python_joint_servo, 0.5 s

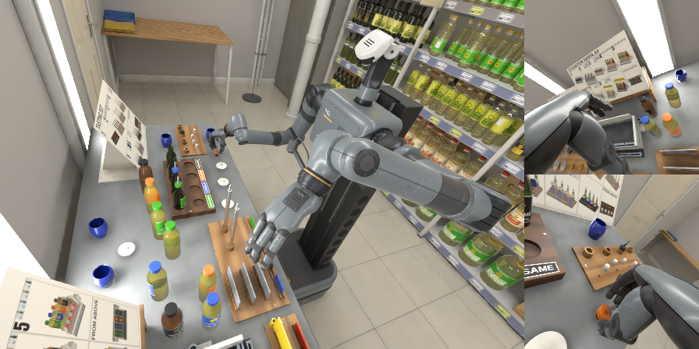R joints -7 20 -6 117 -15 -94 67, 458 -390 46, 0 0 -100, 49 -87 0, 35, tips 17 21 123, 26 73 125, 6 73 125, -13 40 67. L joints 66 99 -45 99 -99 79 -136, 558 377 378, 0 0 -100, -91 -42 0, 96, tips 17 13 122, 29 -106 123, 6 -107 125, -18 -107 121. Torso joints 686. Base. Camera 769 637 815, -39 -66 -64, -91 37 17
right.servo_j([-0.118, 0.357, -0.109, 2.036, -0.259, -1.638, 1.171])
right.gripper.move(0.035)
right.move_thumb(0.017, 0.021, 0.123)
right.move_index(0.026, 0.073, 0.125)
right.move_middle(0.006, 0.073, 0.125)
right.move_ring(-0.013, 0.040, 0.067)
left.servo_j([1.149, 1.729, -0.794, 1.720, -1.728, 1.375, -2.366])
left.gripper.move(0.096)
left.move_thumb(0.017, 0.013, 0.122)
left.move_index(0.029, -0.106, 0.123)
left.move_middle(0.006, -0.107, 0.125)
left.move_ring(-0.018, -0.107, 0.121)
torso.move(0.686)
base.move(0.000, 0.000, 0.000)

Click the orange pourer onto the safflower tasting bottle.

right.servo_j([-0.134, 0.368, -0.127, 2.007, -0.259, -1.597, 1.203])
right.gripper.move(0.027)
right.move_thumb(0.017, 0.026, 0.124)
right.move_index(0.025, 0.067, 0.125)
right.move_middle(0.006, 0.067, 0.125)
